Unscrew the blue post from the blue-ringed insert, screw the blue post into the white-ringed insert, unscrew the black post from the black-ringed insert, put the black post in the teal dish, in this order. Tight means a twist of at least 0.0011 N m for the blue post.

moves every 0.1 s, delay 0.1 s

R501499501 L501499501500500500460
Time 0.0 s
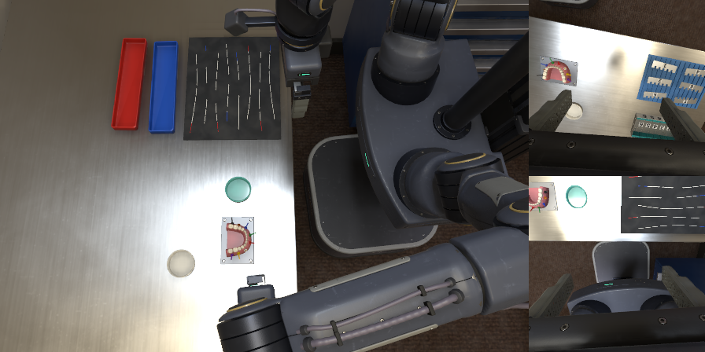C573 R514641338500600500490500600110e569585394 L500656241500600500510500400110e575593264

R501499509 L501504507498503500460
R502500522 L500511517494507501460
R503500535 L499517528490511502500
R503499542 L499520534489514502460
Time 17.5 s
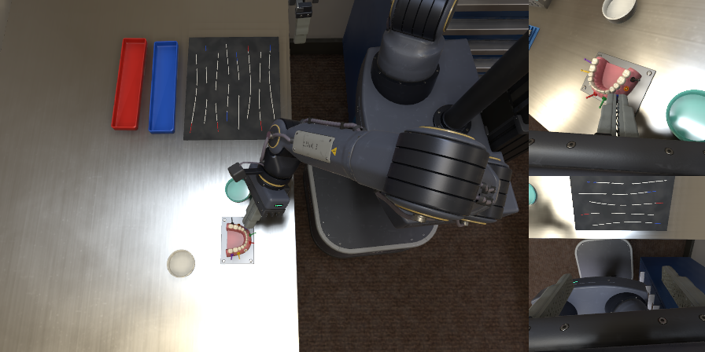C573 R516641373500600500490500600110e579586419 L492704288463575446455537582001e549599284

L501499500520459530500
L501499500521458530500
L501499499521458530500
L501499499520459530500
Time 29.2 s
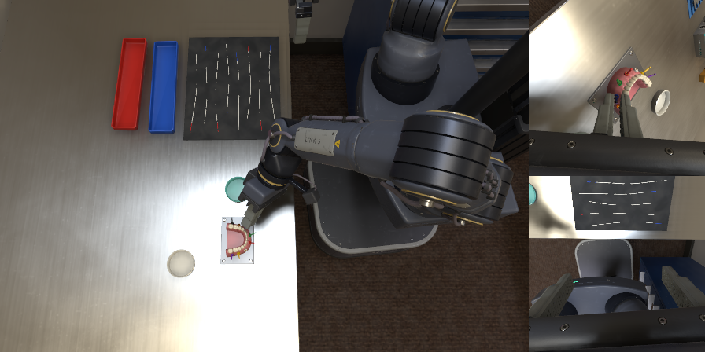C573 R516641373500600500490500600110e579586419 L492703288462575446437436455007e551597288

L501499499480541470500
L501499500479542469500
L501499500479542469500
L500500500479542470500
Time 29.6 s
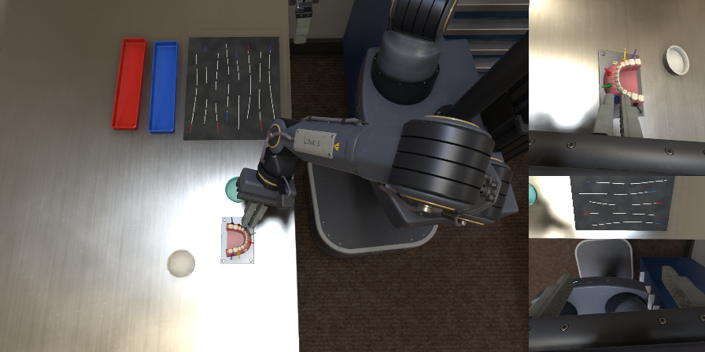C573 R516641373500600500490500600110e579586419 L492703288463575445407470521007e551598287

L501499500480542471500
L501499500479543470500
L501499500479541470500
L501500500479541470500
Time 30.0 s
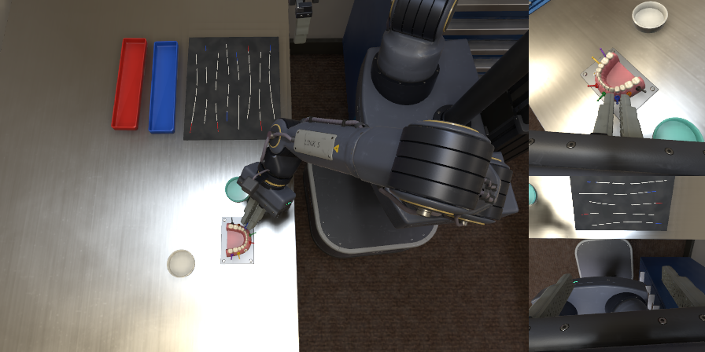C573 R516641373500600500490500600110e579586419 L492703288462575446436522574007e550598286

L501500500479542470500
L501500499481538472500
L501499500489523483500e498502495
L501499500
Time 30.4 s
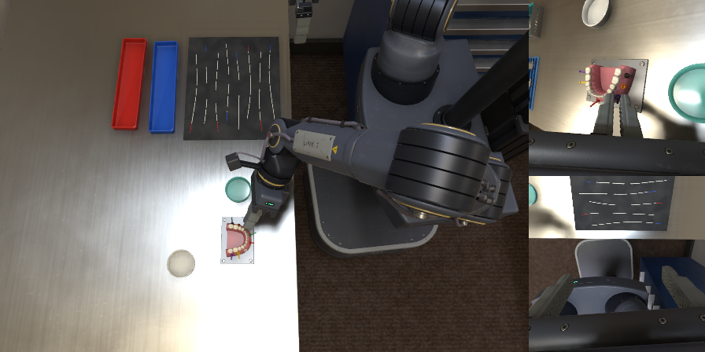C573 R516641373500600500490500600110e579586419 L492703288463575445500559581007e550599285

hold
hold
L500499500500500500497
hold
hold
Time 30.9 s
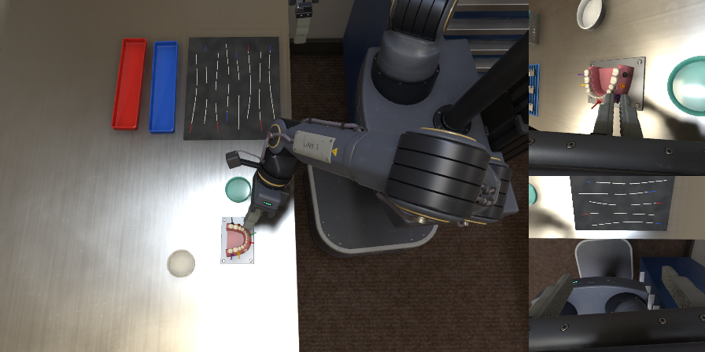C573 R516641373500600500490500600110e579586419 L492703288463575446503560580007e550599284

hold
hold
L501499499500500500497
hold
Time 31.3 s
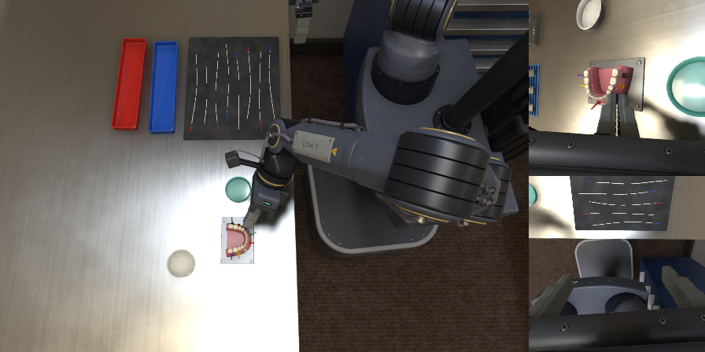C573 R516641373500600500490500600110e579586419 L492703288463575446503559580002e550599284

hold
L501499500501496503500
L501499500509481514500
L501499500516466525500
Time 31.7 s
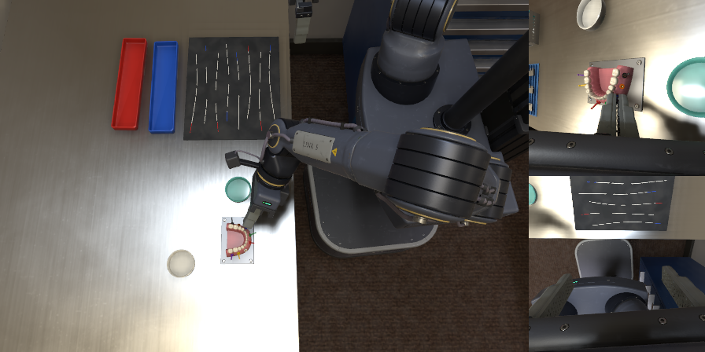C573 R516641373500600500490500600110e579586419 L492703288463575446501559581002e550599284

L501499500520459530500
L501499500521458531500
L501499500521458531500
L501499500521458531500
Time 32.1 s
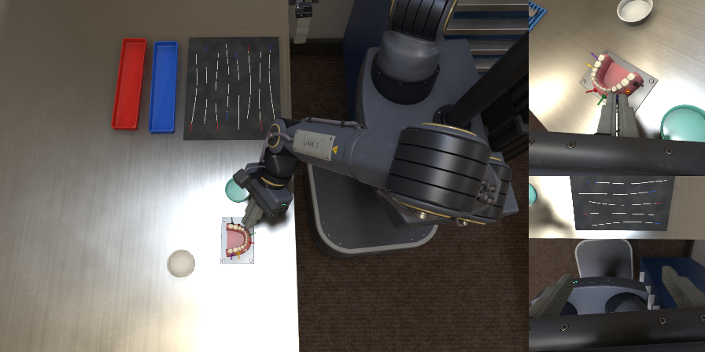C573 R516641373500600500490500600110e579586419 L492703288463575446439524575002e550598285

L501499500521458530500
L501499500521458530500
L501499500520458530500
L501499500520458531500
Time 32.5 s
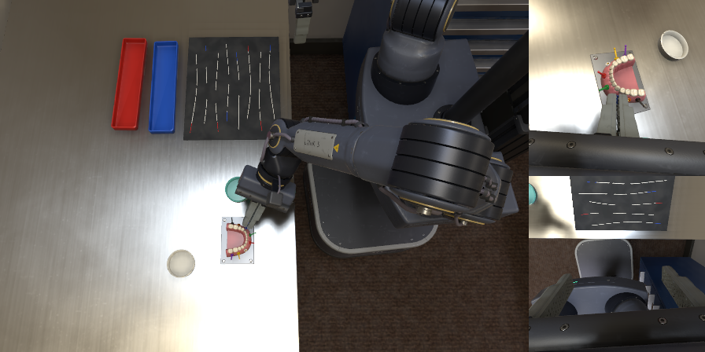C573 R516641373500600500490500600110e579586419 L492703288463575446407471524002e551598286

L501499500520458530500
L501499500521458531500
L501499500521459530500
L501499500521458531500
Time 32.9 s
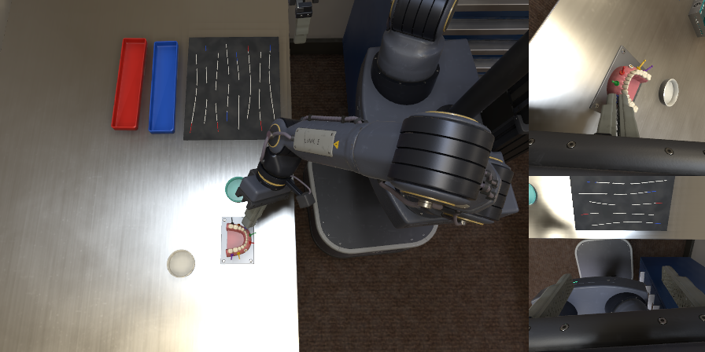C573 R516641373500600500490500600110e579586419 L492703288463575445435437458002e551597288

L501499500521458530500e500501501
L501499500520458530500
L501498500520458530500
L501498500521458531500
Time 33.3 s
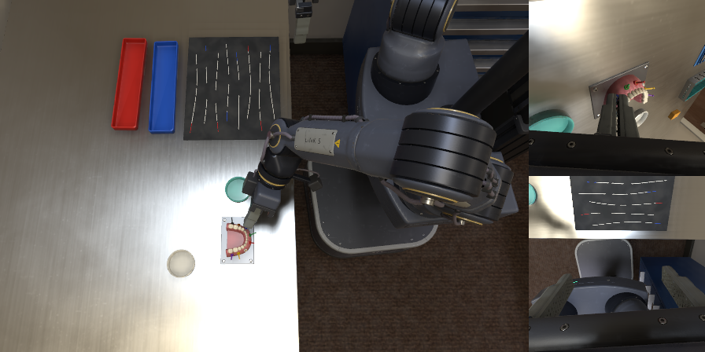C573 R516641373500600500490500600110e579586419 L492703288463575446504443418002e551597289

L501498500521459531500
L501498500520459531500
L501498500520457531500
L501498500518462527500
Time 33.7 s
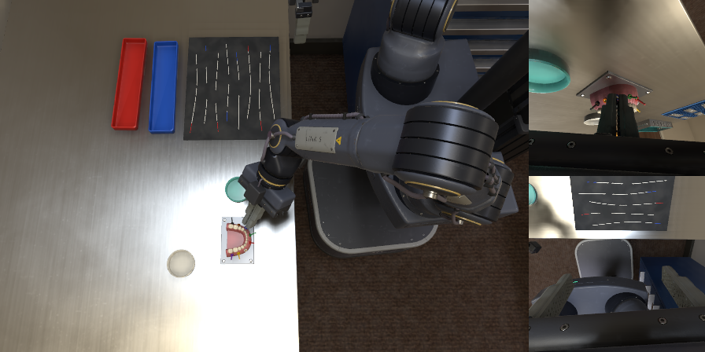C573 R516641373500600500490500600110e579586419 L492703288463575446571486431002e552597291

L502497501511477517500
L502496501
hold
hold
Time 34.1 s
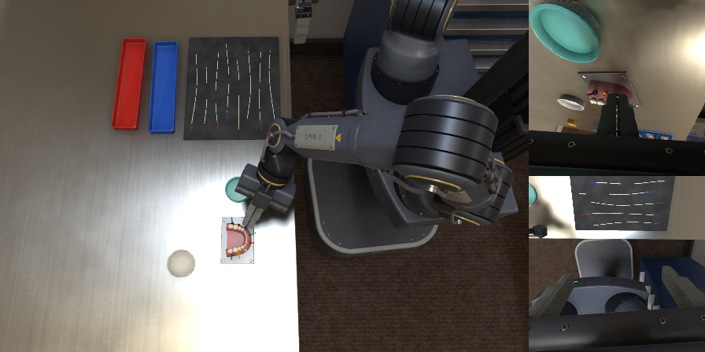C573 R515641373500600500490500600110e579586419 L492703288463575446591517462002e552596292

L501499500500500500500
hold
hold
hold
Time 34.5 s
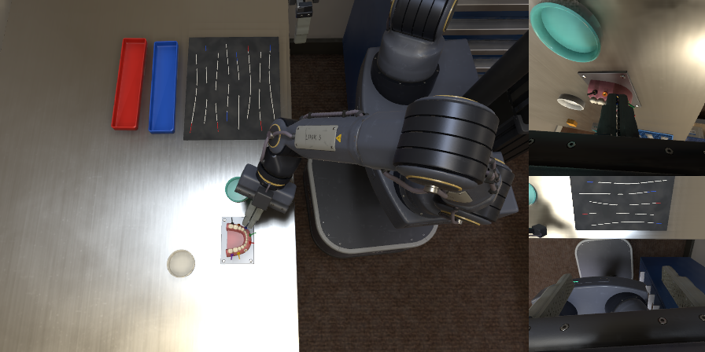C573 R516641373500600500490500600110e579586419 L492703288463575446591517462002e552596292

L501499500500500500510
L501499500500500500507
hold
hold
L502499500499502499500
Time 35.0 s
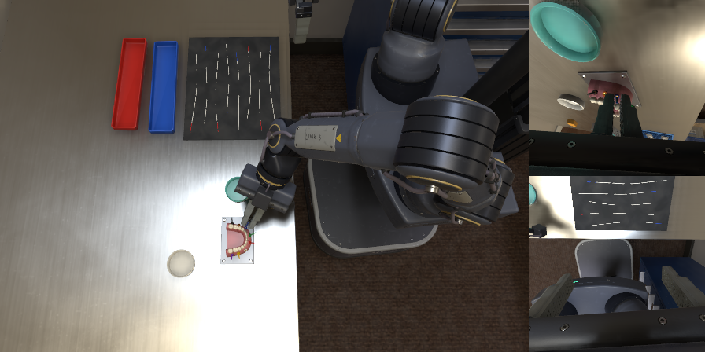C573 R516641373500600500490500600110e579586419 L492703288463575446591517462007e552596292

L502498501492516489500
L502498501484532477500
L501498500480540472500
L501499500479542470500
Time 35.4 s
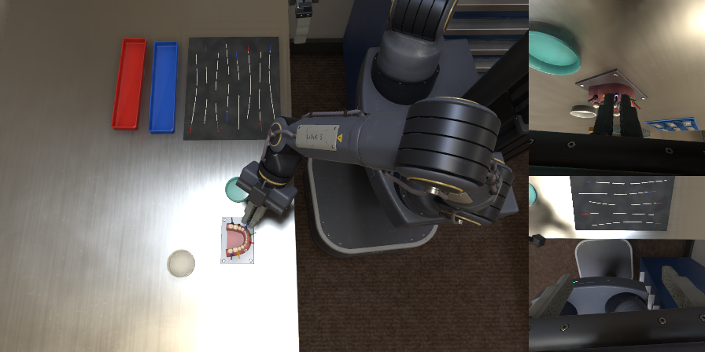C573 R516641373500600500490500600110e579586419 L493703288463575446575490435007e552596292

L501499500479541470500
L500500500479541470500
L500500499479542470500
L501500499479541470500
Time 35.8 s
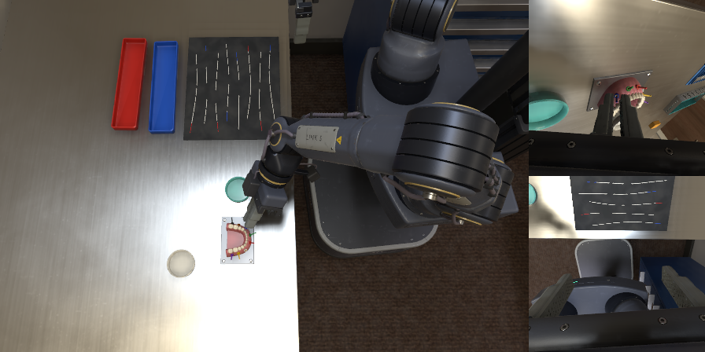C573 R516641373500600500490500600110e579586419 L492703288462575445512445417007e552597290

L501499500479542469500
L500499500479542469500
L500499499479542470500
L501500500479542470500
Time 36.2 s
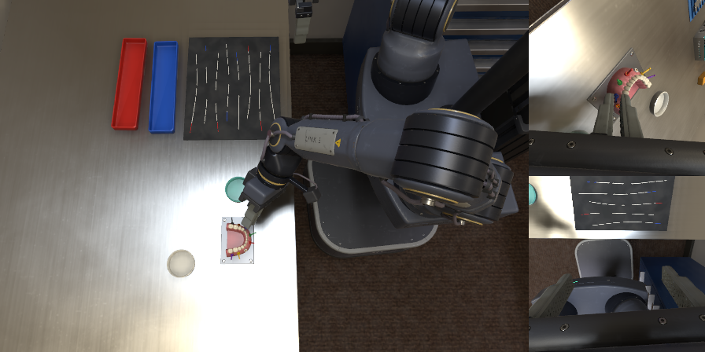C573 R516641373500600500490500600110e579586419 L492703288463575445440436453007e551597289

L501500500480541470500
L501500500479541470500
L501499499479541470500
L501499500480541470500
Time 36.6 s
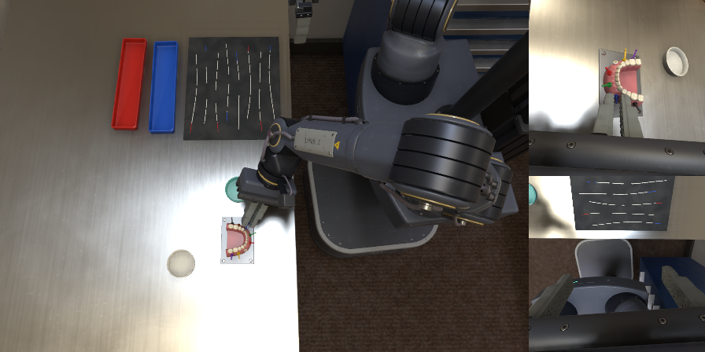C573 R516641373500600500490500600110e579586419 L492703288463575445407467518007e551598287

L500499500480542470500
L500500499479542470500
L501500499479542470500
L501500500479542469500
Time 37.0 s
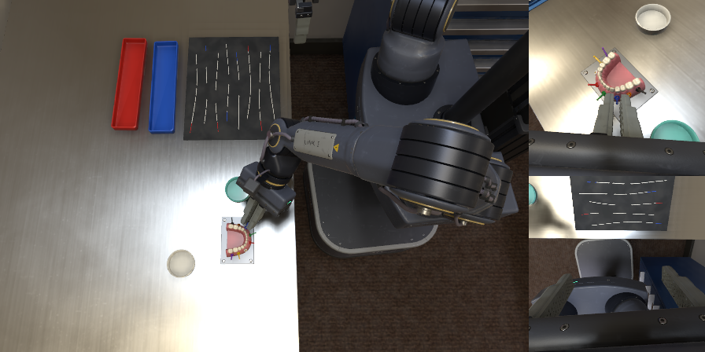C573 R516641373500600500490500600110e579586419 L492703288463575445434520572007e550598286

L501499500479541470500
L501500500480541471500
L501500500487527481500
L501499500495510492500
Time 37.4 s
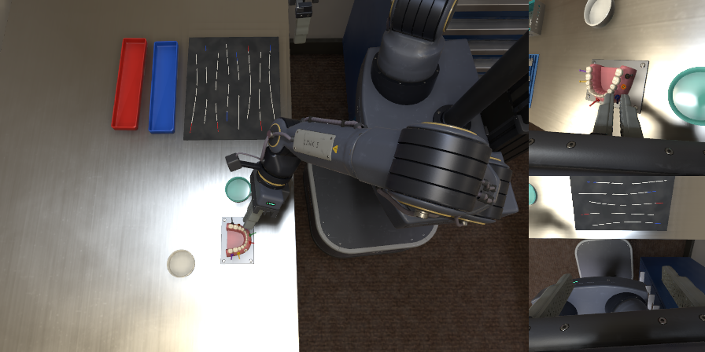C573 R516641373500600500490500600110e579586419 L492703288463575445498558581007e550599285

hold
L501499500500500500500
L501500499500500501497
hold
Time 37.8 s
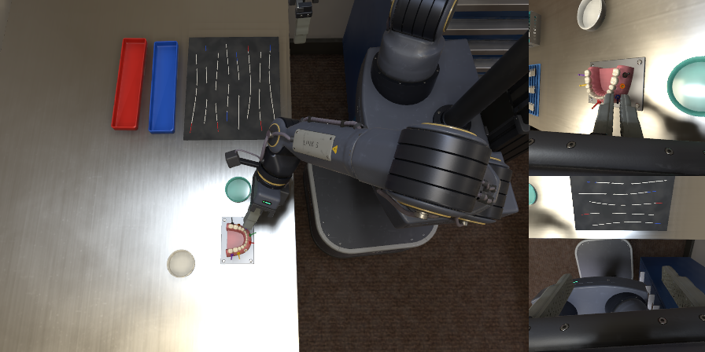C573 R516641373500600500490500600110e579586419 L492703288463575445503560580007e550599285

hold
L501499500500500500497
hold
hold
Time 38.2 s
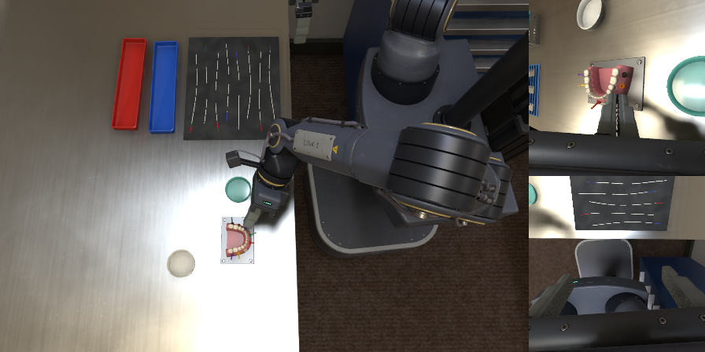C573 R516641373500600500490500600110e579586419 L492703288463575445503560580002e550599285

L501498500501498501500
L501498500508484511500
L501498500515468523500e499501499
L501498500519461529500
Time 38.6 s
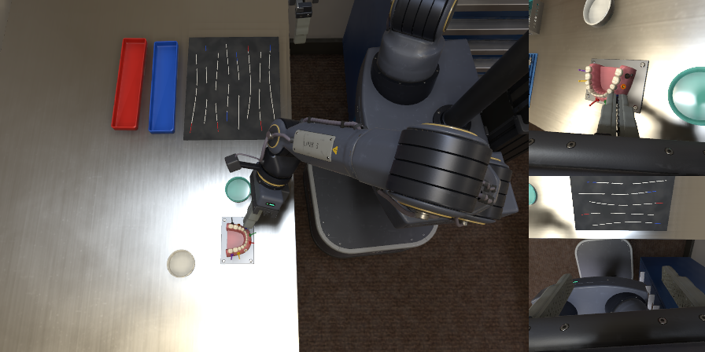C573 R516641373500600500490500600110e579586419 L492703288463576446484552584002e550599285

L501498500520459531500
L501498500520458531500
L501498500520458530500
L501498500521457531500
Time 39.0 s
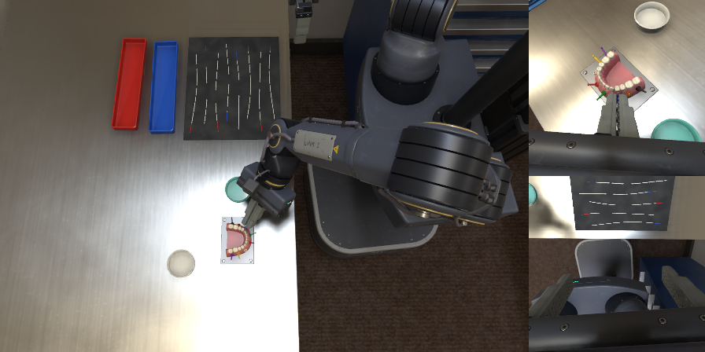C573 R516641373500600500490500600110e579586419 L492703288463575446422507563002e550598285

L501498500520458531500
L501498501520458530500
L501498501520458530500
L501498501521458531500
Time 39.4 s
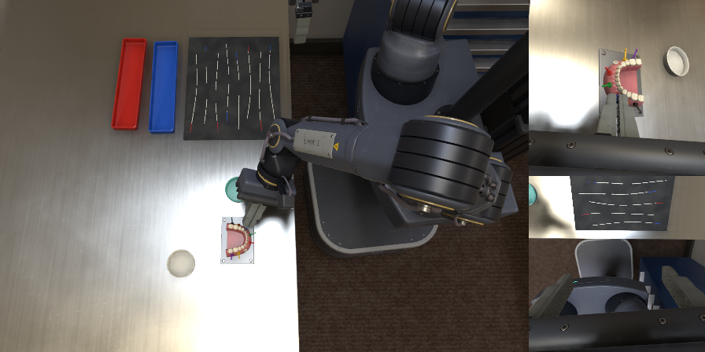C573 R516641373500600500490500600110e579586419 L492703288463575446410457501002e551598287

L501498501521459531500
L501498501520459530500
L501498501521458531500
L501498501520459530500
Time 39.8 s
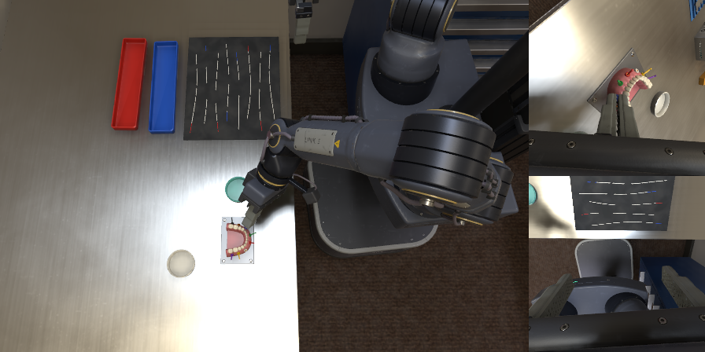C573 R516641373500600500490500600110e579586419 L492703288463575445456434439002e551597289

L501498501520459530500
L501498501521458531500
L501498501521459531500
L501498501521458531500e501499501
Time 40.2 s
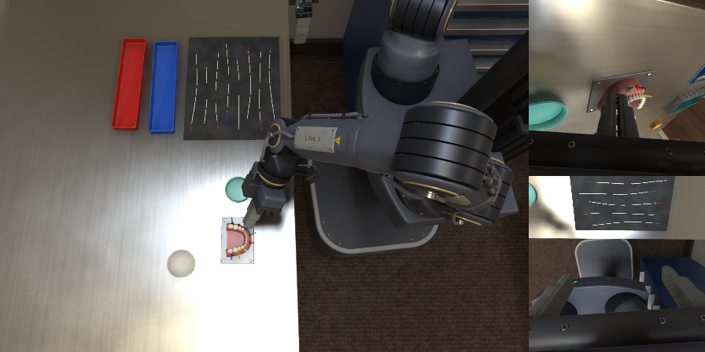C573 R516641373500600500490500600110e579586419 L492703288463575446530454416002e551597291

L501498501520459530500
L501498501521458531500
L502498501520461529500
L502497502513474520500
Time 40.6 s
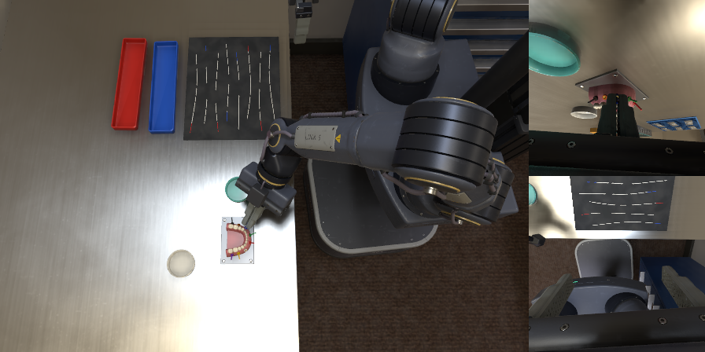C573 R516641373500600500490500600110e579586419 L492703288463575445584503447002e552596292

L502496503505489508500
hold
hold
L501499501500500500500
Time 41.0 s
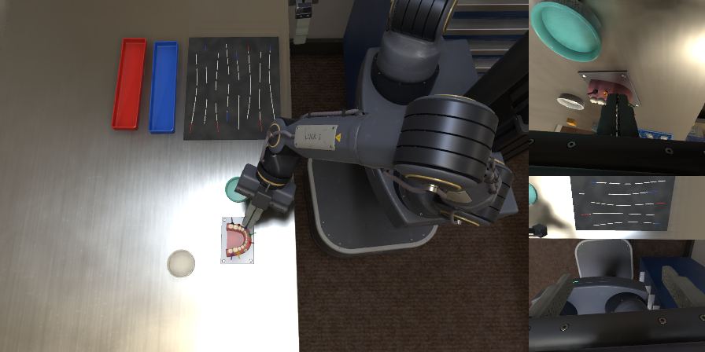C573 R515641373500600500490500600110e579586419 L492703288463575445591517462002e552596293

hold
hold
hold
L501499500500500500500
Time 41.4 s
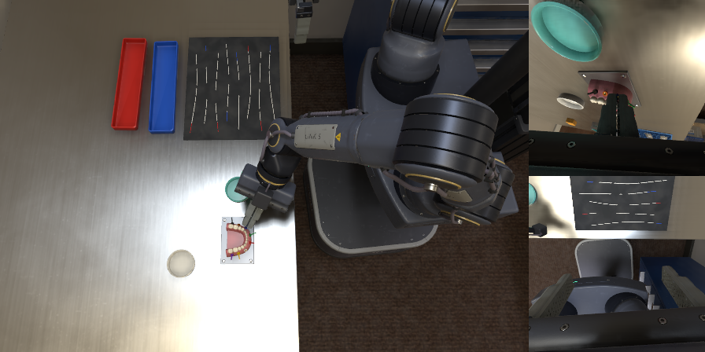C573 R516641373500600500490500600110e579586419 L492703288463575445591518463002e552596293

hold
hold
hold
hold
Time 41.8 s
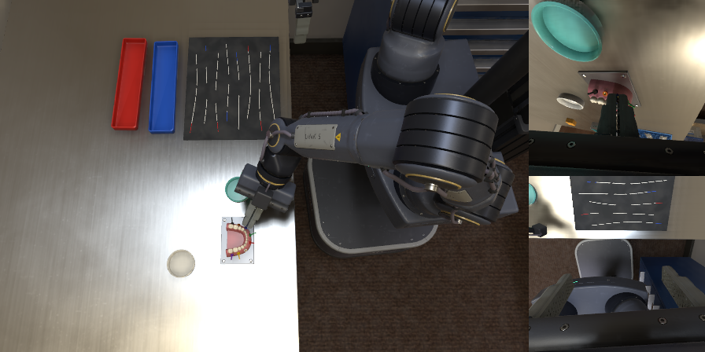C573 R516641373500600500490500600110e579586419 L492703288463575445591518463002e552596293

L501499500500500500510
L501499500500500500507
hold
hold
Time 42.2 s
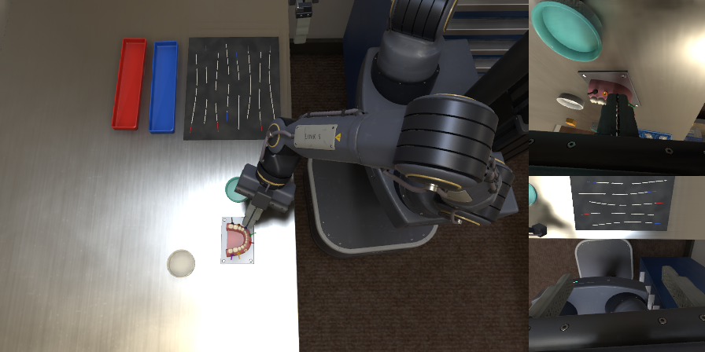C573 R516641373500600500490500600110e579586419 L492703288463575445591517463002e552596293

hold
hold
L501499500495511493500
L502498501487527481500
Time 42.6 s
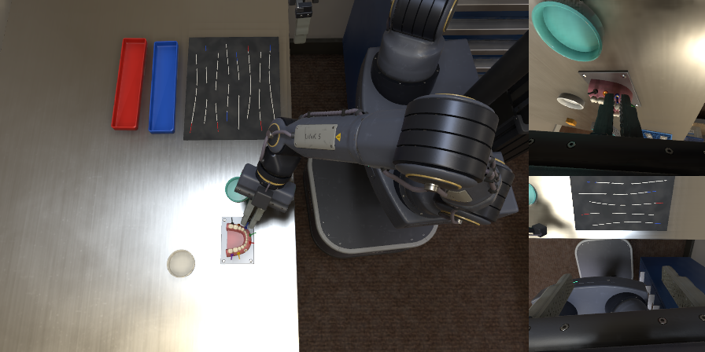C573 R516641373500600500490500600110e579586419 L492703288463575445591516461007e552596293

L502497502481538473500
L502498501479541471500
L501499500479542469500
L501500500479542469500
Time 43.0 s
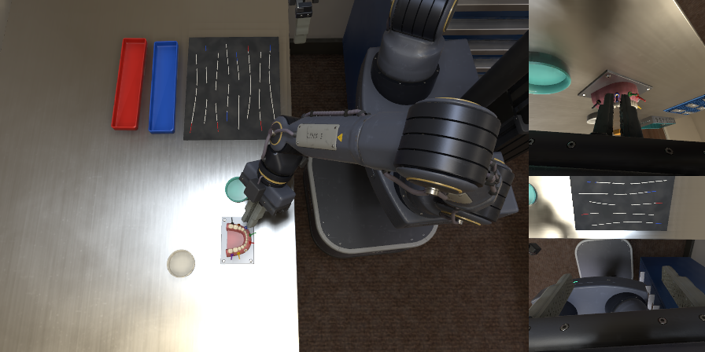C573 R516641373500600500490500600110e579586419 L493702289462575445554470422007e552596291

L500500500479542470500
L501500499479542470500
L501500500480541470500
L501500500479541470500
